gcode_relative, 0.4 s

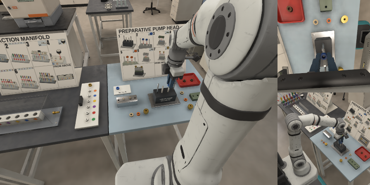R 450 -80 967, 0 -1 -100, -100 -4 0, 18. Camera 2 139 1423, 67 -9 -74, -14 -99 0

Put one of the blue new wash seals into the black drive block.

G91 G1 X-0.3 Y0.3 Z-28.6 A0.0 B0.0 C0.0 S12.8
